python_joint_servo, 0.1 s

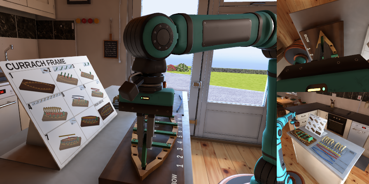R joints -39 11 86 0 83 132, 613 448 105, 0 0 -100, 100 -5 0, 7. Camera 573 828 309, 15 -96 -23, -99 -16 3
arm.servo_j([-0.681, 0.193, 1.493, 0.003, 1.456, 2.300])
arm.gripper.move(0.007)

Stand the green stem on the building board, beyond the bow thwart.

arm.servo_j([-0.681, 0.193, 1.500, 0.002, 1.449, 2.301])
arm.gripper.move(0.000)
